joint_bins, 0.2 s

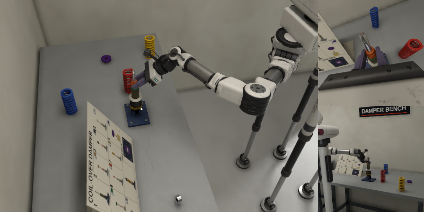R joints -44 100 91 115 132 61 -73, 847 -144 981, 78 -18 -60, -23 -97 0, 28. Torso joints 601. Base. Camera 1057 861 1937, -20 -65 -73, -95 30 0

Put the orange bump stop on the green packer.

128 128 128 128 129 128 128 103 128 128 128 128
